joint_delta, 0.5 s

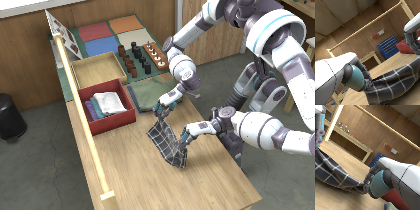R joints 50 33 -73 131 -20 -86 72, 532 30 108, 39 5 -92, 92 9 39, 0, tips 23 51 151, 31 69 154, 6 67 152. L joints 63 76 -93 139 -36 -67 106, 512 264 136, 56 -1 -83, -83 1 -56, 0, tips 21 -49 153, 30 -60 154, 5 -60 154. Torso joints 494. Base. Camera 868 1005 1221, -22 -67 -71, -94 35 -4

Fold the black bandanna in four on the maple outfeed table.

R544474572519685415446500t501518493i499485494m500496498 L605522553525862549344500t504472489i499517492m501508495 B500500500
